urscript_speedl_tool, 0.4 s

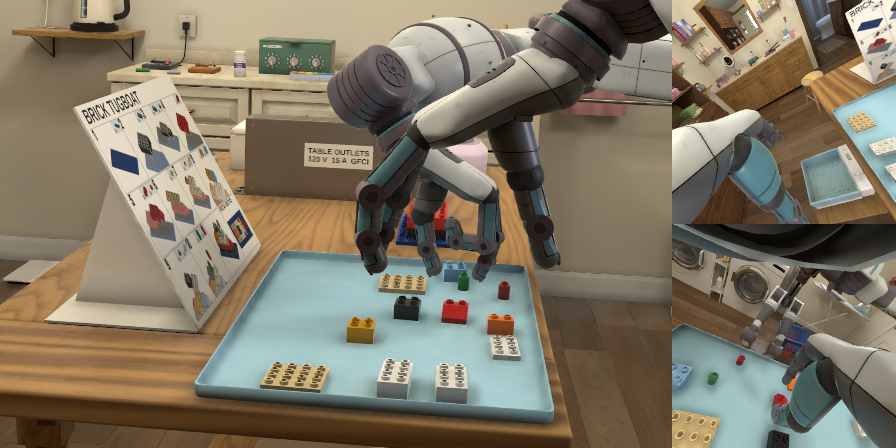R 168 368 1380, 2 100 -2, 94 -2 -34, 22, tips 22 29 153, 22 87 155, 9 54 93. L 111 224 895, 0 100 0, 100 0 7, 119, tips 22 14 152, 30 -130 154, 6 -130 154. Base. Camera 438, 1 23 97, 100 -4 0

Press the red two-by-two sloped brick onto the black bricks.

speedl(in_tool([-0.044, 0.013, 0.030, 0.00, 0.01, -0.34]), a=5) # right
rq_move(208) # right
set_thumb([0.000, 0.000, 0.000]) # right
set_index([0.000, 0.000, 0.000]) # right
set_middle([0.000, 0.000, 0.000]) # right
speedl(in_tool([0.000, 0.000, 0.000, 0.00, 0.00, 0.00]), a=5) # left
rq_move(0) # left
set_thumb([0.000, 0.000, 0.000]) # left
set_index([0.000, 0.000, 0.000]) # left
set_middle([0.000, 0.000, 0.000]) # left
set_base([0.000, 0.000, 0.000])
